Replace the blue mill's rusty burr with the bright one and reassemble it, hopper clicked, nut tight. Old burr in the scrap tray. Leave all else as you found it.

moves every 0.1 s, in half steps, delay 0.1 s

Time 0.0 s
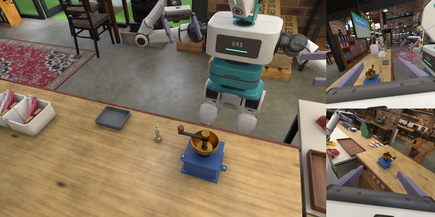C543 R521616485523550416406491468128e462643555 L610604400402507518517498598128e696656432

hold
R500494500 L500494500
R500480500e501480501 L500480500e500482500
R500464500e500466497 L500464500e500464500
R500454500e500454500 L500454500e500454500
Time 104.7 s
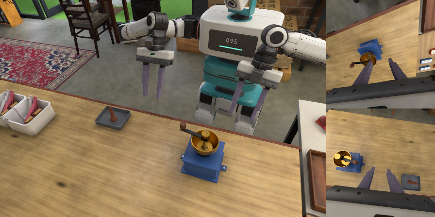C543 R482636413484591461407500538046e454608494 L560639384474593472585508447060e648598388

done
